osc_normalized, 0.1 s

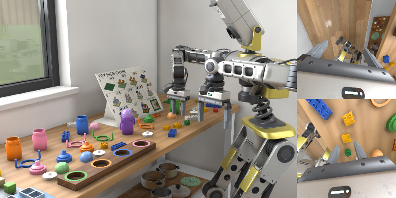R 321 -178 78, -1 -1 -100, 63 -77 0, 46. L 311 290 172, 0 0 -100, 50 -87 0, 110. Base. Camera 744 1436 545, -16 -96 -23, -99 17 0

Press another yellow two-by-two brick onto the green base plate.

[0.003, 0.006, -0.030, 0.000, 0.000, 0.000, 0.17, 0.000, 0.000, 0.000, 0.000, 0.000, 0.000, -1.00, 0.000, 0.000, 0.000]
